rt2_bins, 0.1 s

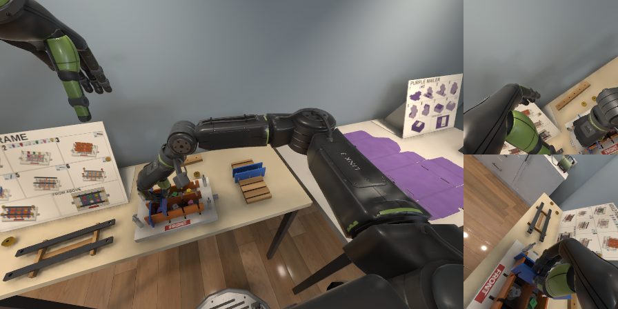R 428 100 123, 7 0 -100, 0 100 0, 1, tips 15 39 124, 24 55 125, 6 55 125, -10 42 56, -22 41 51. L 443 128 424, 0 0 -100, -100 0 0, 96, tips 15 12 123, 21 -106 124, 4 -106 125, -13 -107 122, -28 -104 102. Base. Camera 103 -23 547, 70 -22 -68, -29 -96 0

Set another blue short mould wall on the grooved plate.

0 128 128 126 128 128 128 255 128 128 128 128 128 128 128 128 128 128 128 128 128 128 128 128 128 128 128 128 128 0 128 128 128 128 128 128 128 128 128 128 128 128 128 128 128 128 128 128
